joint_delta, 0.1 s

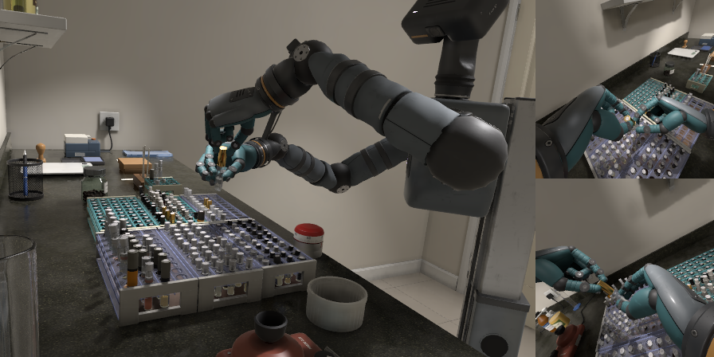R joints 52 -1 -53 83 -122 35 -122, 451 258 173, -28 91 -32, 93 34 14, 7, tips 15 34 124, 20 57 126, 4 55 124, -10 41 57, -22 41 52. L joints 70 91 -45 123 82 -63 64, 436 281 225, 27 -40 -87, -93 -33 -14, 1, tips 15 -35 124, 16 -57 125, 7 -45 63, -10 -43 57, -21 -42 51. Torso joints 731. Camera 153 969 332, 27 -94 -20, -95 -29 8

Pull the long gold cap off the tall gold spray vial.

R497502498498501498496493t503533485i499479491m501488494r500501499l500501499 L507498508496508489494499t504469486i507532483m500500499r500500499l500500500
